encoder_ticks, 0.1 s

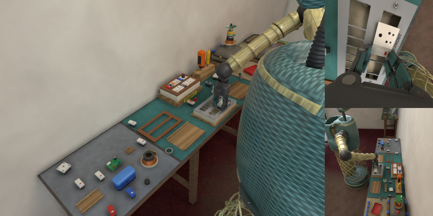R joints 107 51 44 123 -100 -57 -33, 583 -248 64, 1 -1 -100, -97 -24 -1, 45. Torso joints 717. Camera -212 623 933, 68 -40 -61, -55 -84 -6
3271,2625,2544,3445,913,1402,1672,45,717

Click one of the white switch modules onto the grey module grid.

3270,2625,2543,3445,911,1403,1673,60,717
